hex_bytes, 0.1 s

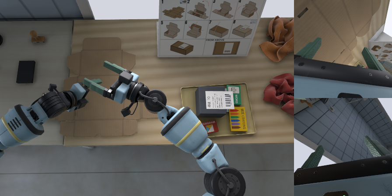R -160 712 282, -89 0 46, -38 -57 -73, 110. L -232 938 288, 43 77 46, 57 -63 52, 110. Base. Camera 1023, 0 96 27, 100 0 0

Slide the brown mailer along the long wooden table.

7C26D38028D572CA58000800800800800800800000800800800
